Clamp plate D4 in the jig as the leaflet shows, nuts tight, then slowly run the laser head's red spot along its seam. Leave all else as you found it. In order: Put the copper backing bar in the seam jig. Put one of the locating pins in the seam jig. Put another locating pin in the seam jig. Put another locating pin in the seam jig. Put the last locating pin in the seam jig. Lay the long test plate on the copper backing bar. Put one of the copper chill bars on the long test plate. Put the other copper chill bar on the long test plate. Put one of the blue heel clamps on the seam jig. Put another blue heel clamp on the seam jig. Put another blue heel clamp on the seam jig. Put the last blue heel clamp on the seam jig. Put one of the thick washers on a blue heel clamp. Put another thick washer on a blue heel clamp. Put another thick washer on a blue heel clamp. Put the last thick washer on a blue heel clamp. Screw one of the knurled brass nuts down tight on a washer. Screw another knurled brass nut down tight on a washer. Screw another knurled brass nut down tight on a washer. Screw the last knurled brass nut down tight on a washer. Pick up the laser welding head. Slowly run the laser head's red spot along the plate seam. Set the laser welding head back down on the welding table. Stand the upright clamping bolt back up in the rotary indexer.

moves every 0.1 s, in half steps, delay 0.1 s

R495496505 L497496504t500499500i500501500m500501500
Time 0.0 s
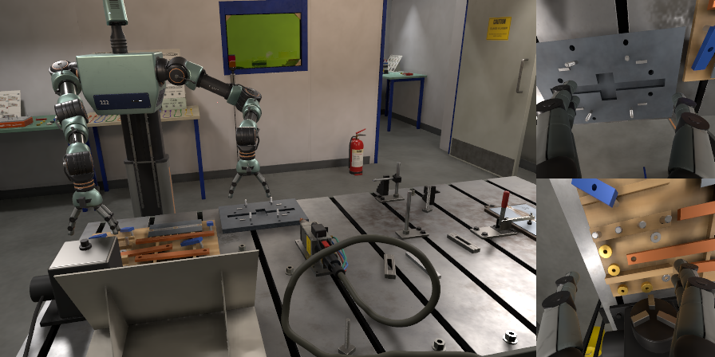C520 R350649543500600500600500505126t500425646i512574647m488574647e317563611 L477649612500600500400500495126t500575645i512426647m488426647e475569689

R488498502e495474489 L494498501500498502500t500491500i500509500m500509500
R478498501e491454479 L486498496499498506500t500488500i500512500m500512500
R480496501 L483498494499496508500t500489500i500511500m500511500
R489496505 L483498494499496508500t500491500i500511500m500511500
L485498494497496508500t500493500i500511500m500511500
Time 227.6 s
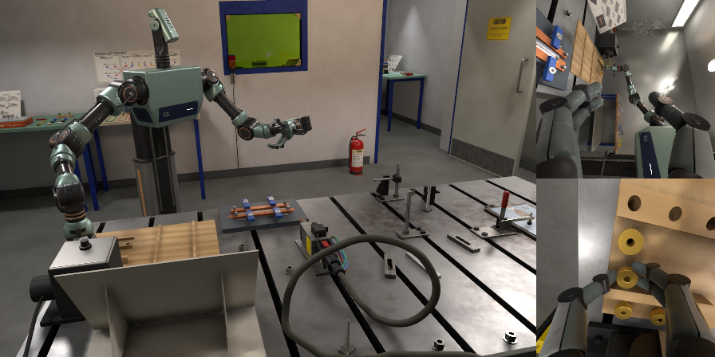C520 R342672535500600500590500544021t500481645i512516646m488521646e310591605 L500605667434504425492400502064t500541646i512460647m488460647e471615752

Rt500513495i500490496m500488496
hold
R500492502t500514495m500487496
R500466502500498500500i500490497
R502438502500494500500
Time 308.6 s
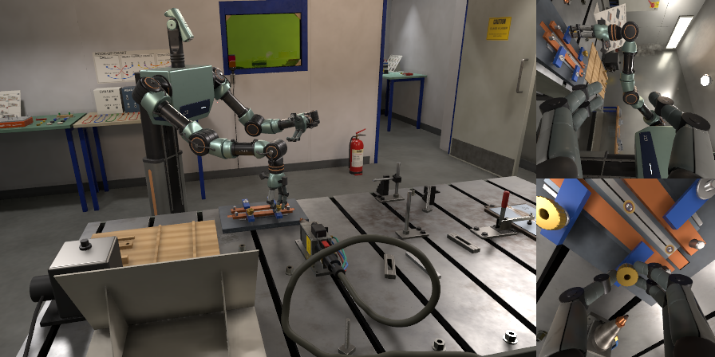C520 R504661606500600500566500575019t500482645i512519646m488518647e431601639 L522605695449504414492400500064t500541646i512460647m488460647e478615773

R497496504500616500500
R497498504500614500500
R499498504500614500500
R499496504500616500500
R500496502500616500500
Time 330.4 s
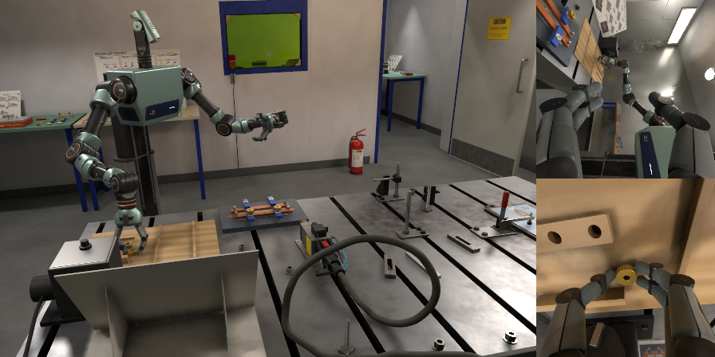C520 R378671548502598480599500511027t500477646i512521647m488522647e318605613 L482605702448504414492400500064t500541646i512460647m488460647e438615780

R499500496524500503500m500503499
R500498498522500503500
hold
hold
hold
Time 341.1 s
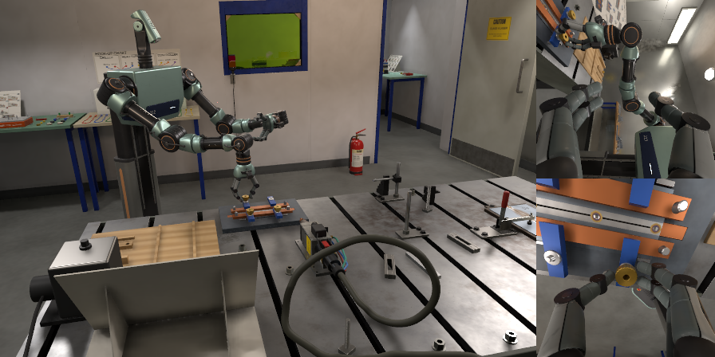C520 R471661634500600500413500451030t500477645i512524646m488524646e395602659 L482605702448504414492400500064t500541646i512460647m488460647e438615780

R494498501502382500500i500501500m500501500
R496498499500384500500m500501501
R496498501500384498500
R496498501500386498500
R494498499500386500500
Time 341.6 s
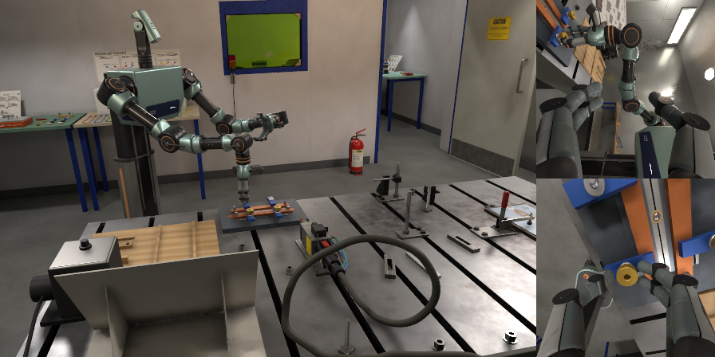C520 R471661634500600501502501400032t500475645i512524646m488524647e395602659 L482605702448504414492400500064t500541646i512460647m488460647e438615780

R494498499500386500500
R494498499500384500500
R494498499500384500500
R496498499500386500500
R496498497500384500500
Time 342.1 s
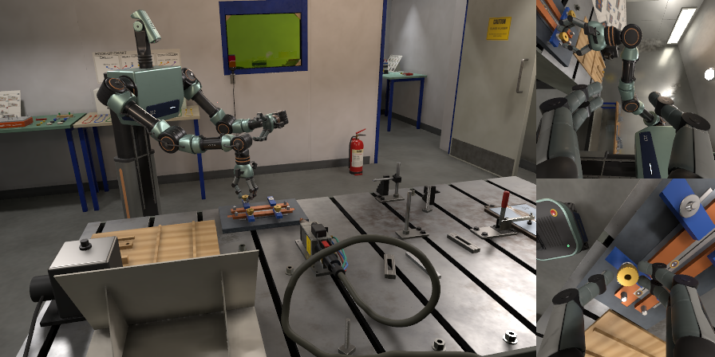C520 R470661634500600500588500452032t500475645i512524646m488524647e394603660 L482605702448504414492400500064t500541646i512460647m488460647e438615780

R496498497502384498500
R496496497502386498500
R496498497500384500500
R498498498500384500500
R500498498500384500500
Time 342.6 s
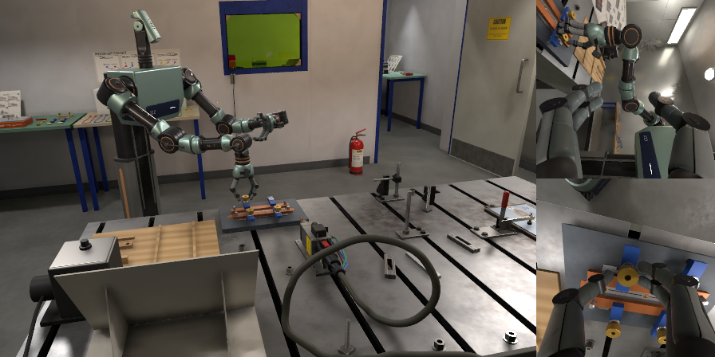C520 R470661633500600500584500554032t500475645i512524646m488524647e394603659 L482605702448504414492400500064t500541646i512460647m488460647e438615780

R498498498500386500500
R498496500500386498500
R498496500500384498500
R498498500500384500500
R500498500500386500500
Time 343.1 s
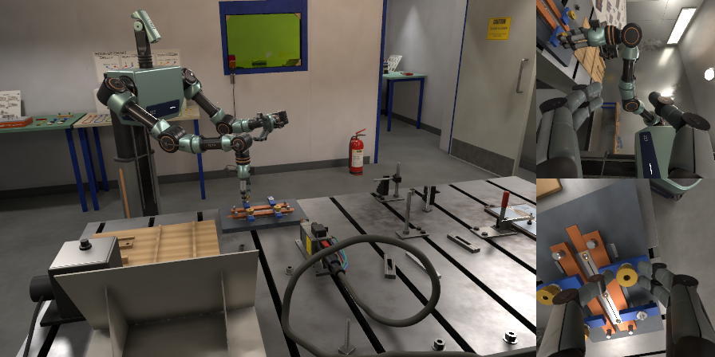C520 R471660633500600500495500600032t500475645i512524646m488524647e395602659 L482605702448504414492400500064t500541646i512460647m488460647e438615780

R500498500500382498500
R498498502500384498500
R498498502500410500500
R498496502500458500500
hold
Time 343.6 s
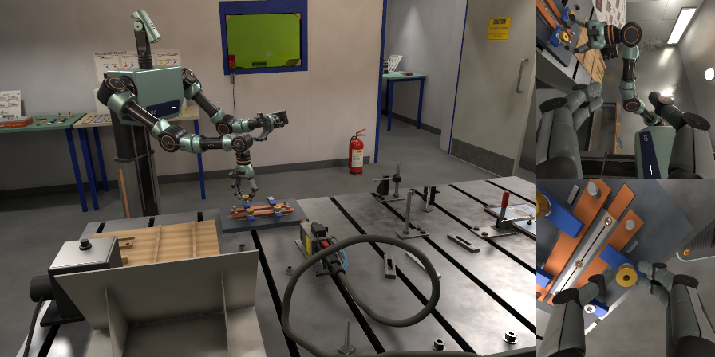C520 R471660633500600500417500555032t500475645i512524646m488524647e395601659 L482605702448504414492400500064t500541646i512460647m488460647e438615780

hold
R496498499500500500500
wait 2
R498498500t500504500i500495500m500495500
R500498498498502500500
Rt500504500m500495500
R496496499500510498500t500504500i500495500m500499500
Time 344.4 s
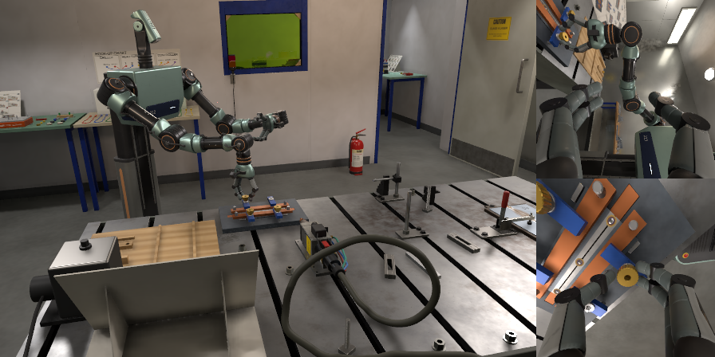C520 R471661633499600500416500555026t500478645i512521647m488521647e395601659 L482605702448504414492400500064t500541646i512460647m488460647e438615780

R496496499500550498500t500504501i500501500
R496498499500592500500t500504501i500501500
R496498499500612500500t500504498i500496498m500494498
R494498499500614500500t500513494i500487496m500486496
R494498499500616500500t500521490i500480493m500480493
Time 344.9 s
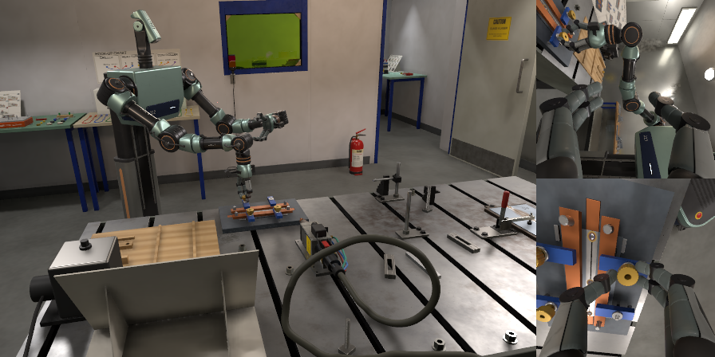C520 R471660633500600500458500591024t500481646i512521647m488521647e395601659 L482605702448504414492400500064t500541646i512460647m488460647e438615780

R496498499500616500500t500523489i500480493m500480493
R494498499500618498500t500521491i500483494m500483494
R494498499500616498500t500523489i500481493m500482493
R496498501500614500500
R496498501500618500500
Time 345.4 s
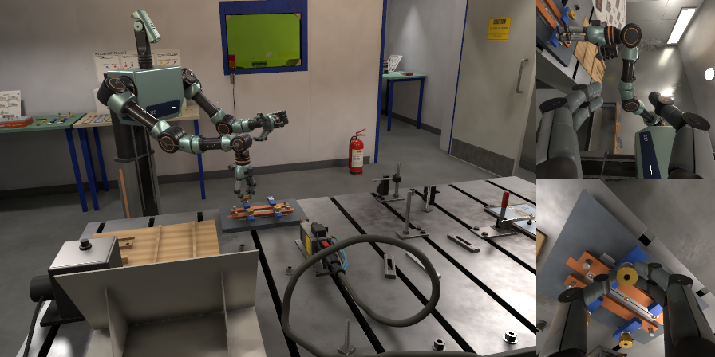C520 R471661633500600500567500575020t500482645i512518646m488518646e394602659 L482605702448504414492400500064t500541646i512460647m488460647e438615780

R496496501500616500500
R496496501500614500500
R498498502500614500500
R498498502500618500500t500518492i500486495m500486495
R498496502500614500500t500520491i500484494m500485494
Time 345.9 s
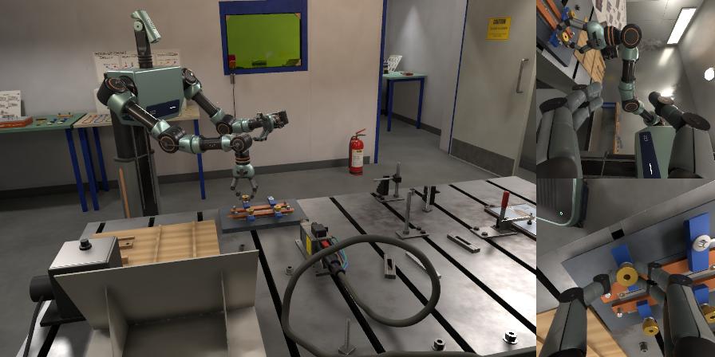C520 R470661634500600500599500488020t500481645i512518646m488518646e394603659 L482605702448504414492400500064t500541646i512460647m488460647e438615780

R498498502500618500500t500522490i500482494m500483494
R500498502500618500500t500523489i500482493m500482493
R500496502500616500500
R500498500500614498500
R500498500500614498500
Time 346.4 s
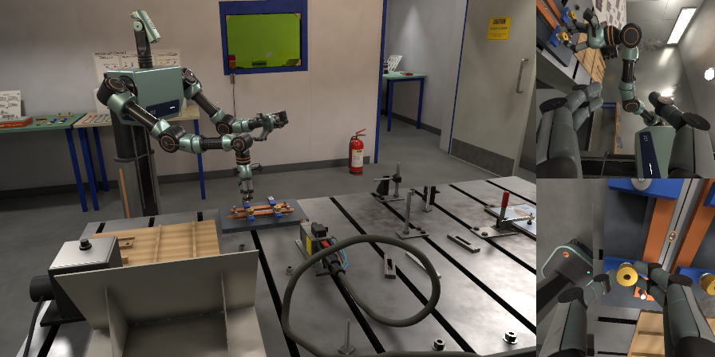C520 R471661634500600500528500404020t500481645i512518646m488518646e395602659 L482605702448504414492400500064t500541646i512460647m488460647e438615780

R500496500500616500500
R500498498500614500500
R500498498500616500500
R498496498500616500500
R498498498500614500500
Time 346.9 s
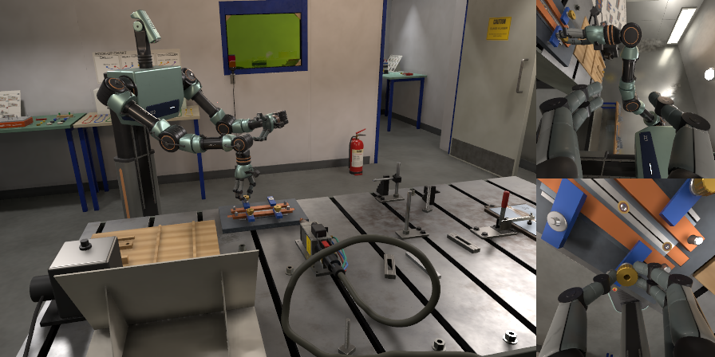C520 R471661634500600500438500422020t500481645i512518646m488518646e395602659 L482605702448504414492400500064t500541646i512460647m488460647e438615780

R499498496500614500500
R499496496498614500500
R498496498498580500500
hold
R496498497500506498500
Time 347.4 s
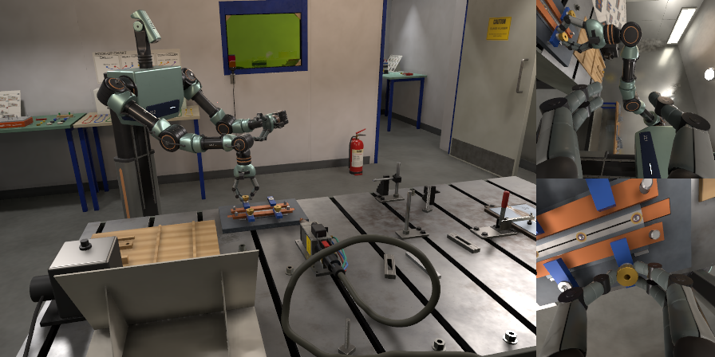C520 R471661634499600500400500508020t500482645i512518646m488518646e396601659 L482605702448504414492400500064t500541646i512460647m488460647e438615780

hold
hold
Rt500520491i500484494m500484494
R498496498500498500500t500509497i500493498m500493498
Rt500499500i500501500m500501500
R496498499500490500500t500498500i500502500m500502500
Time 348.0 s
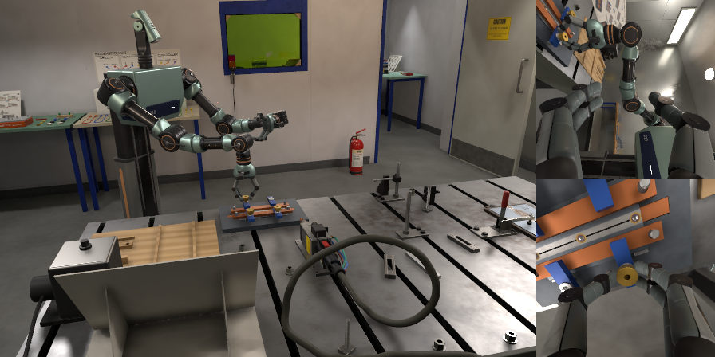C520 R471661634500600500400500508021t500481645i512519646m488519647e395601659 L482605702448504414492400500064t500541646i512460647m488460647e438615780

R496498499500450500500t500497500i500502500m500502500
R496498501500408500500t500496500i500503500m500503500
R496498501500386500500
R496498503500382500500t500498500
R496498503500384500500t500499500m500502500
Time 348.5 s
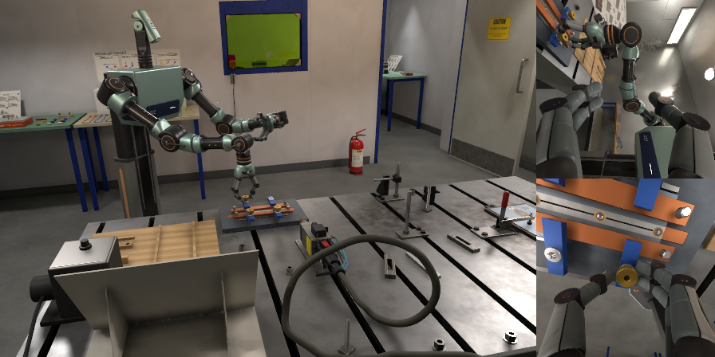C520 R471661634500600500411500454029t500477645i512523647m488523647e395601659 L482605702448504414492400500064t500541646i512460647m488460647e438615780

R496498501500386500500t500499500i500501500
R494498501500386500500
R494498501502386500500t500499500
R494498501502384500500
R496498497500384500500t500499500
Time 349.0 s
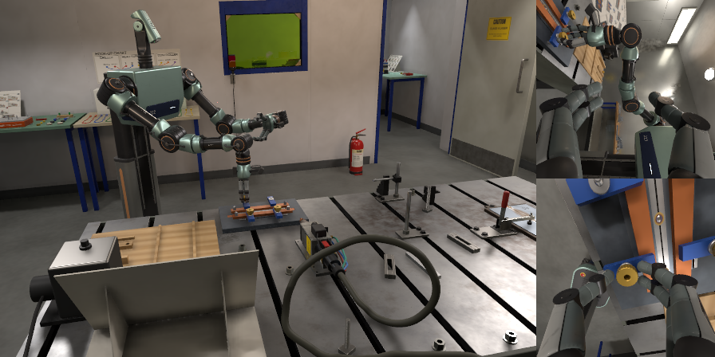C520 R471661634500600500507500400032t500475645i512524647m488525647e395602660 L482605702448504414492400500064t500541646i512460647m488460647e438615780

R496498497500384500500
R496498499500386500500
R494496499500386500500
R494498499500384500500
R496498497500386500500
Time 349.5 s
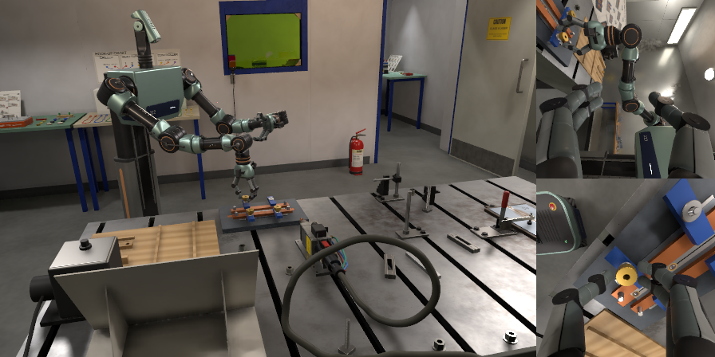C520 R470661634500600499591500459033t500474645i512524647m488525647e395602660 L482605702448504414492400500064t500541646i512460647m488460647e438615780

R496498497502386500500
R498498498502384500500
R498498498500384500500
R498498498500386500500
R498496500500384500500
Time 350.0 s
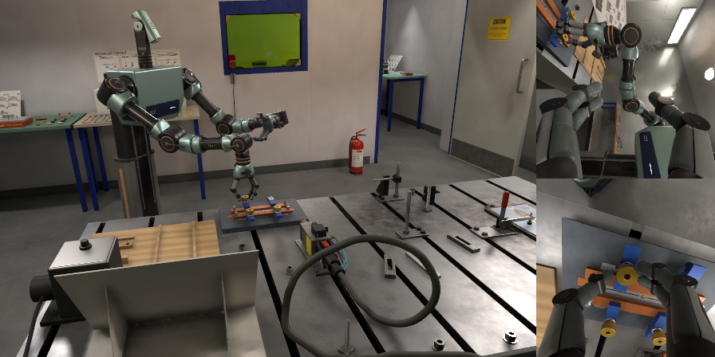C520 R471661633500600500587500550033t500474645i512524647m488525647e395602659 L482605702448504414492400500064t500541646i512460647m488460647e438615780

R498496500500384498500
R498498500500386498500
R498498498500384500500
R498498500500384500500
R500498500500384500500
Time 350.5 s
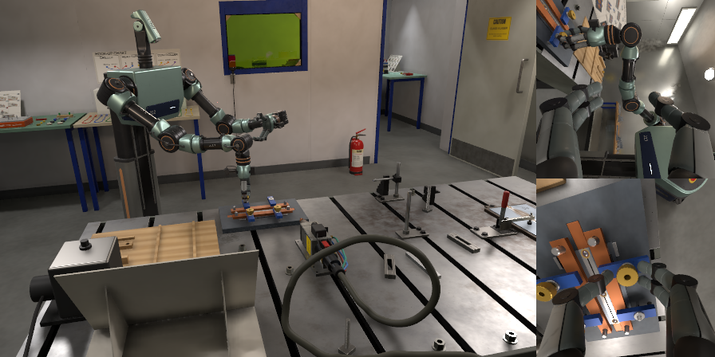C520 R471661633500600500488500599033t500474645i512524647m488525647e395602659 L482605702448504414492400500064t500541646i512460647m488460647e438615780

R498498502500384500500
R498496502500386500500
R498498502500422500500
hold
R496498499500494500500
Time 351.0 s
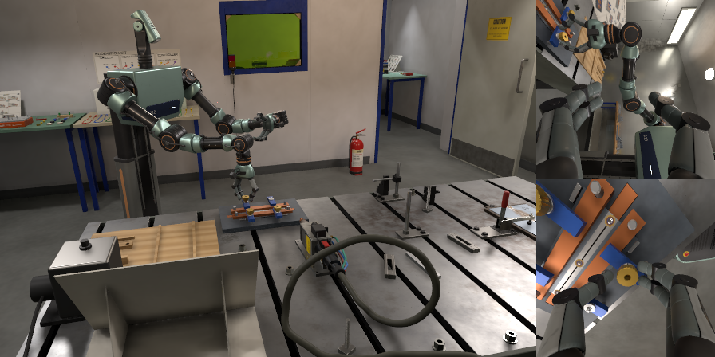C520 R471661633500600500417500556033t500474645i512524647m488525647e395601659 L482605702448504414492400500064t500541646i512460647m488460647e438615780

hold
hold
Rt500502500i500497500m500496500
R498498502498502498500t500504500i500495500m500494500
Rt500504500i500495500
R496498501500510500500t500504500i500495500m500494499
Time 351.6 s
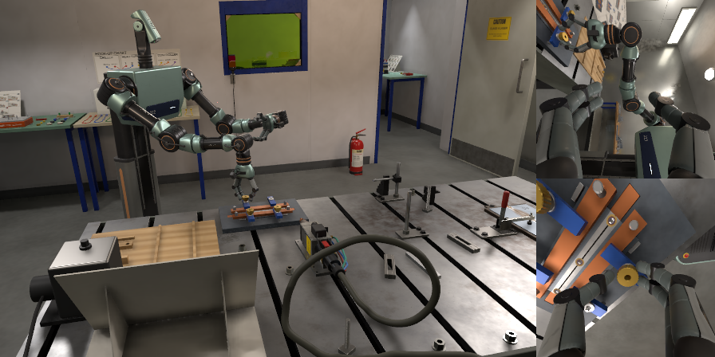C520 R471661633500600499416501555028t500477645i512521647m488522647e395601659 L482605702448504414492400500064t500541646i512460647m488460647e438615780

R496496499500550500500t500504500i500499500m500499499
R496496497500592498500t500502500
R496498497500612498500t500508497i500493497m500492497
R496498499502614498500t500516494i500486495m500484495
R496498499500616500500t500522489i500480492m500479492
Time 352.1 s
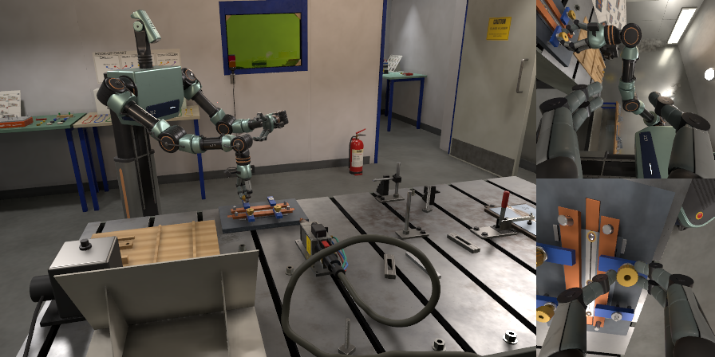C520 R471661633500600500467501594022t500481645i512519646m488520646e395602659 L482605702448504414492400500064t500541646i512460647m488460647e438615780

R496496499500618500500
R496496499500618500500t500522490i500481493m500481493
R496496499500616498500
R496496501500616498500
R496496501500616500500
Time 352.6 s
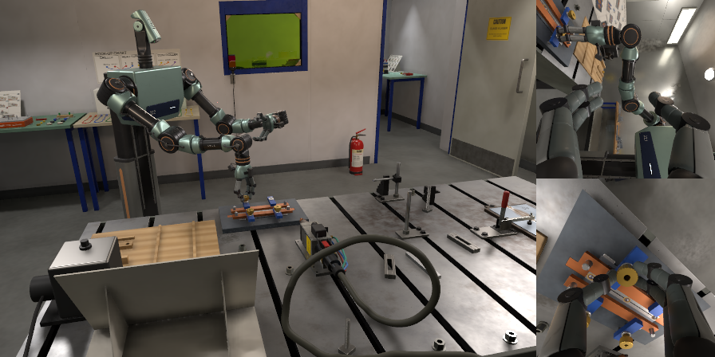C520 R470661633501600500567500574019t500482644i512518646m488518646e394603659 L482605702448504414492400500064t500541646i512460647m488460647e438615780

R498496502500614500500
R498496502500614500500
R498496502500616498500
R498496502500616498500
R498496502500614500500
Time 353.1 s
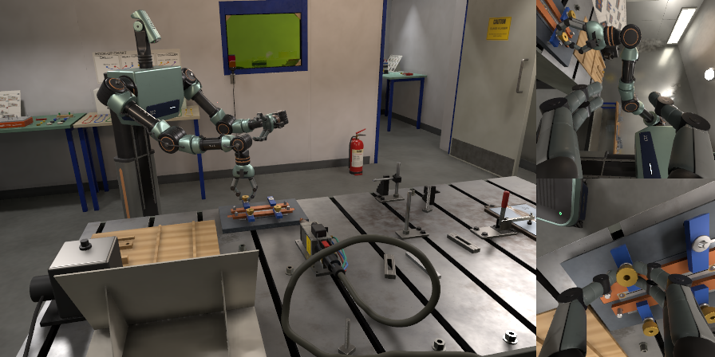C520 R470661634500600500599500488019t500481645i512518646m488518646e394603660 L482605702448504414492400500064t500541646i512460647m488460647e438615780

R498496502502614500500
R498496502500614498500
R498496500500616498500
R498496500500614500500
R498496500500616500500
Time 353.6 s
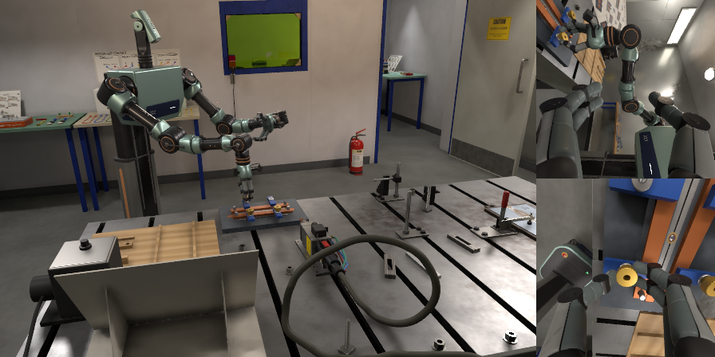C520 R471661634501600500528500404019t500481645i512518646m488518646e394603660 L482605702448504414492400500064t500541646i512460647m488460647e438615780

R498498500500616500500
R498496500500614498500
R498496500500616498500
R498498500500616500500
R498496500502614500500
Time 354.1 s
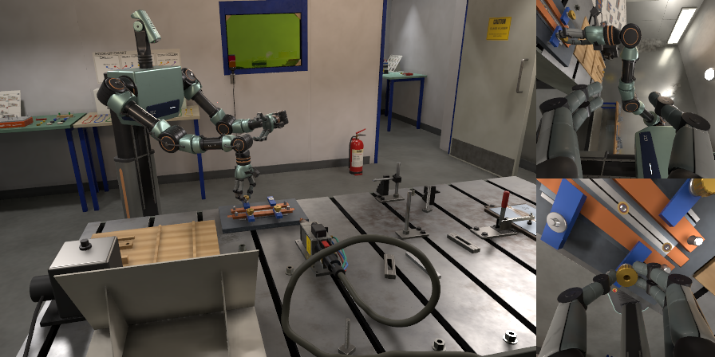C520 R471661634500600499430500429019t500481644i512518646m488518646e395602660 L482605702448504414492400500064t500541646i512460647m488460647e438615780

R498496498500616498500
R498496498500612498500
R498496500500580500500
R498496500500534500500
hold
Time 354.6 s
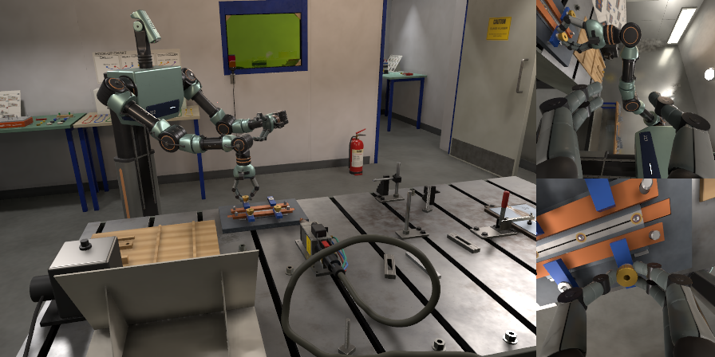C520 R471661634500600500400500508019t500481644i512518646m488518646e395602659 L482605702448504414492400500064t500541646i512460647m488460647e438615780

hold
R498496500500498500500t500519492i500484494m500484495
Rt500508497i500493498m500493498
R498496500500496498500t500499500i500501500m500501500
R498498500500488498500t500498500i500502500m500502500
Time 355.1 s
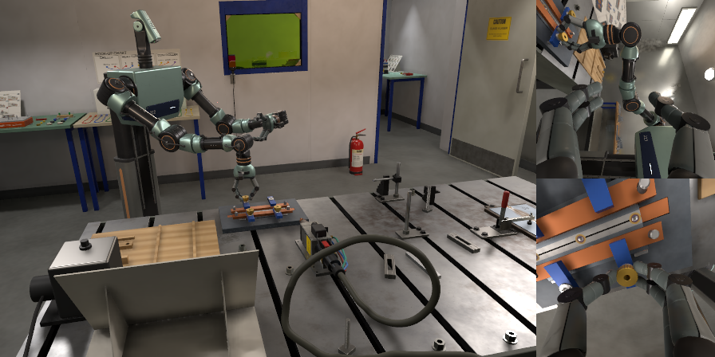C520 R471661634500600500400500508020t500481645i512518646m488519647e395601659 L482605702448504414492400500064t500541646i512460647m488460647e438615780

R498498502500452500500t500497500i500502500m500503500
R496498501500410500500t500496500i500503500m500503500
R496498501500390500500t500497500i500502499
R496500501500384500500t500499500m500501499
R496498501500384500500t500499501i500502500m500501500
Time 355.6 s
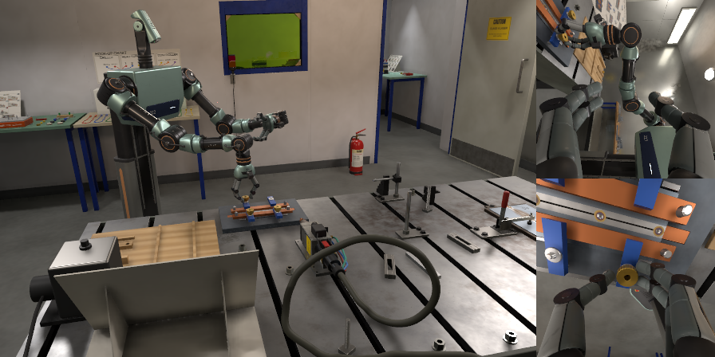C520 R471661634500600500417500445029t500476645i512523646m488523647e395602659 L482605702448504414492400500064t500541646i512460647m488460647e438615780

R494498503500386500500m500501500
R494498503500382500500t500498500
R494498501500386500500t500499500m500501500
R494498499500386500500t500499500
R494498499500386500500
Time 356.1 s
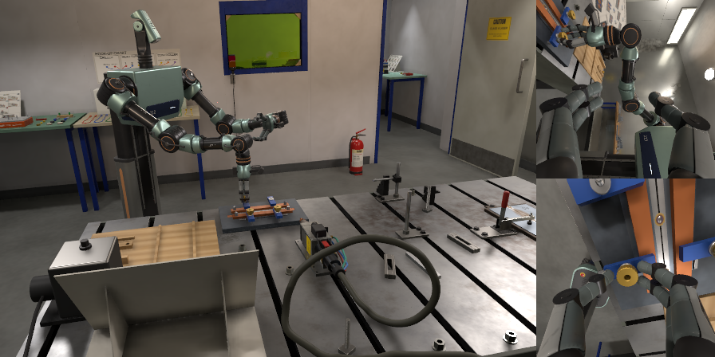C520 R471661634500600500508500400032t500475645i512524647m488524647e395602660 L482605702448504414492400500064t500541646i512460647m488460647e438615780

R496498499500384500500
R496498497500384500500
R496498497500384500500
R494498497500386500500
R496498499500384500500
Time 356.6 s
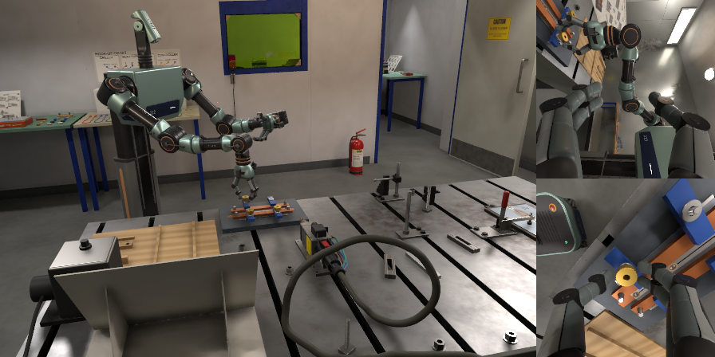C520 R471661634500600500591500459032t500475645i512524647m488524647e395602659 L482605702448504414492400500064t500541646i512460647m488460647e438615780

R496498499500386500500
R498496498500384500500
R498498498500386500500
R498498498500386500500
R496498497500386500500
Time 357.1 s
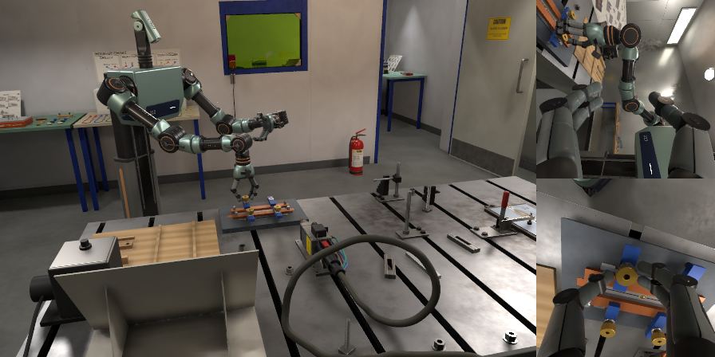C520 R471661633500600500587500550032t500475645i512524647m488524647e395602659 L482605702448504414492400500064t500541646i512460647m488460647e438615780

R498496498500384500500
R498498500500382500500
R500498500500384500500
R500498500500386500500
R498496500500384500500
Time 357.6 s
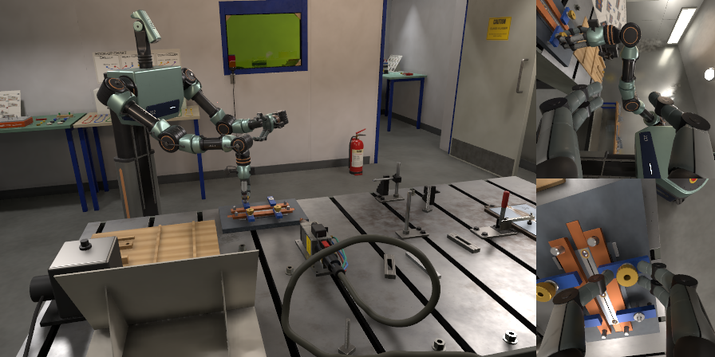C520 R471661633500600500488500599032t500475645i512524647m488524647e395602659 L482605702448504414492400500064t500541646i512460647m488460647e438615780

R498498502500384500500
R498498502500388500500
R498496502500424498500
R498496502500468498500
R496498499500494500500
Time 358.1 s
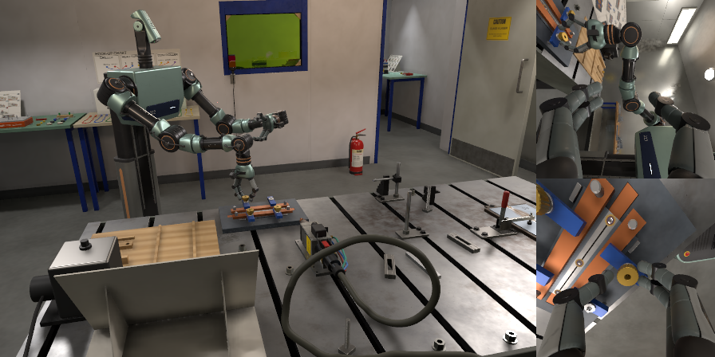C520 R471661633500600500417500556032t500475645i512524647m488524647e395601659 L482605702448504414492400500064t500541646i512460647m488460647e438615780

R496498499
Rt500503500i500497500m500498500
Rt500505500i500495500m500495500
R496498499500502500500t500505500i500495500
Rt500505500i500495500m500495500
R498498500500506500500t500505500i500499500m500495500
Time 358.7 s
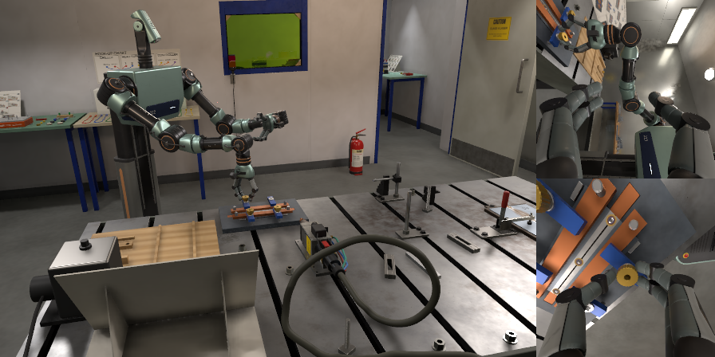C520 R471661633500600500416500554027t500478645i512521647m488522647e395601659 L482605702448504414492400500064t500541646i512460647m488460647e438615780

R498498498500542500500t500503499i500497499m500498499
R496498497500584500500t500512495i500490496m500491496
R494498497500610500500t500520490i500483493m500483493
R494498499498616500500t500523489i500480492m500481492
R494496499498616500500m500481493
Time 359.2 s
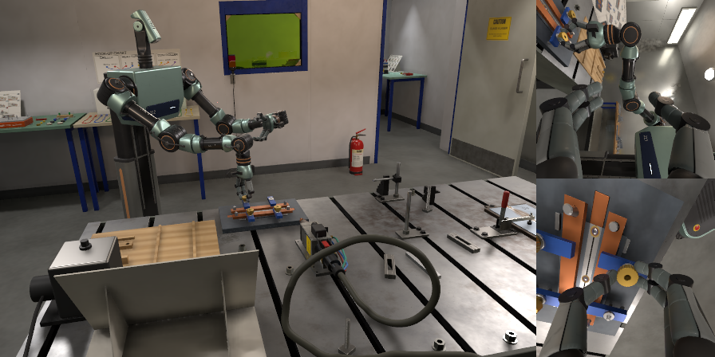C520 R471661633500600500454500589020t500482645i512519646m488519646e395601659 L482605702448504414492400500064t500541646i512460647m488460647e438615780

R496496499500614500500
R496496499500618498500
R496496501500616498500
R496496501500614500500
R496496501500614500500
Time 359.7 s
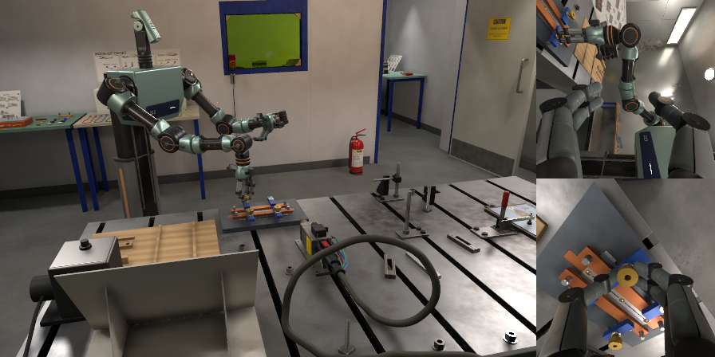C520 R470661633500600500555500583019t500482645i512519646m488519646e395602659 L482605702448504414492400500064t500541646i512460647m488460647e438615780

R498496502498614500500
R498496502498616500500
R498496502500616498500
R498496500500616498500
R498496500500614500500
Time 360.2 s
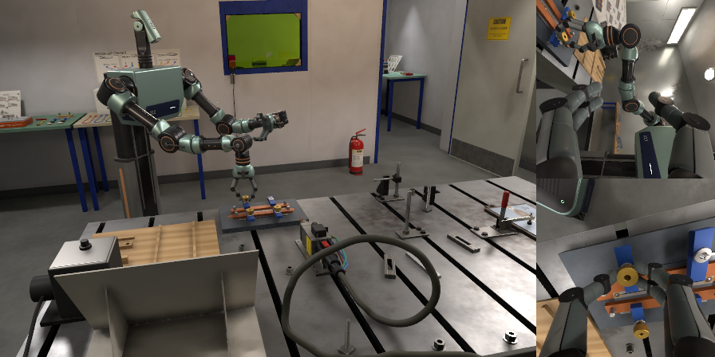C520 R470661634500600500600501503019t500482645i512518646m488519646e394603659 L482605702448504414492400500064t500541646i512460647m488460647e438615780

R498496500500614500500
R500496500498616500500
R500496500498616500500
R498496500500614498500
R498496498500614498500
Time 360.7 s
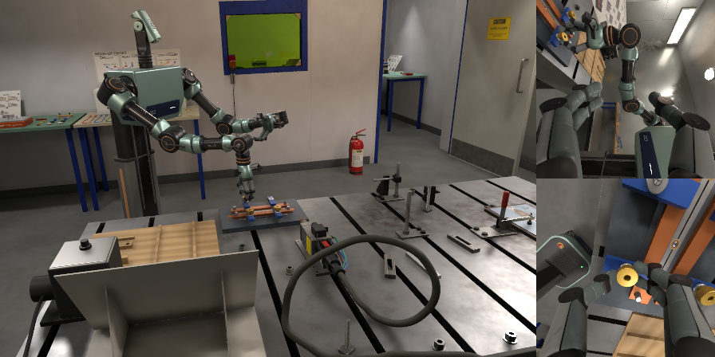C520 R471661634499600499541500409019t500482645i512518646m488518646e395602660 L482605702448504414492400500064t500541646i512460647m488460647e438615780

R498496498500618500500
R498496498500614500500
R498496498500614500500
R498496498500614500500
R498496498498616500500
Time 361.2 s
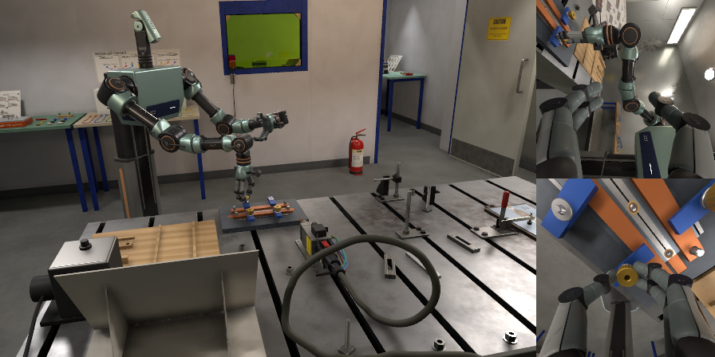C520 R471661634500600500450500413019t500482645i512518646m488519646e395602659 L482605702448504414492400500064t500541646i512460647m488460647e438615780

R496496497498618500500
R496496497500616498500
R496496497500586498500
R496496497500540500500
hold
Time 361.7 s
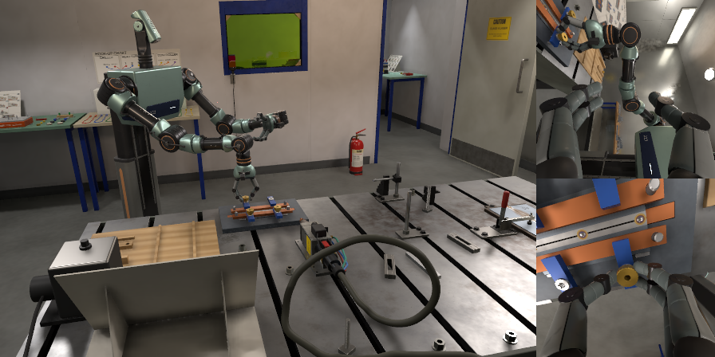C520 R471662634500600500400500499019t500482645i512518646m488519646e395602659 L482605702448504414492400500064t500541646i512460647m488460647e438615780

hold
Rt500521491i500483494
Rt500510496i500491497m500491497
R496496499500498500500t500499500i500500501m500500501
R496496499500496500500t500498500i500502500m500502500
R498498500500490500500t500498500i500503500m500503500
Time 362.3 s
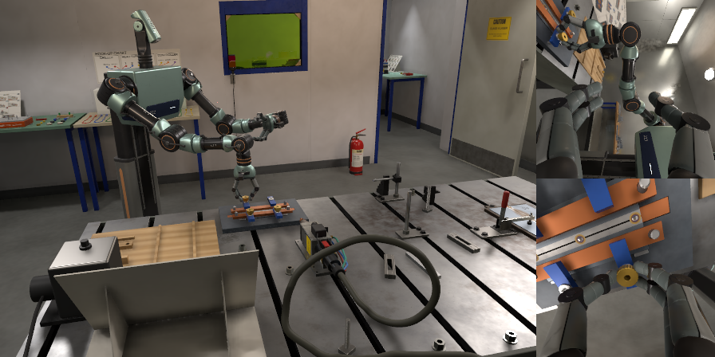C520 R471661634500600500400500509020t500481645i512519646m488519646e395601659 L482605702448504414492400500064t500541646i512460647m488460647e438615780

R498498500500454500500t500497499i500504499m500504499
R496498501500412500500t500498500
R496498503500392500500t500498500i500502500
R496500503502386500500t500498500
R496498503502382500500t500498500
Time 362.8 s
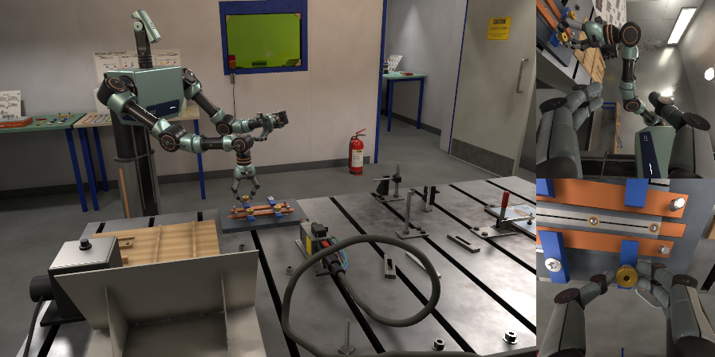C520 R471661634500600499410499456029t500477645i512523646m488524646e395601659 L482605702448504414492400500064t500541646i512460647m488460647e438615780

R494498501500382500500i500501500
R494498501500384500500t500498501m500500501
R494498501500384500500
R494496501500384500500
R494498499502386500500
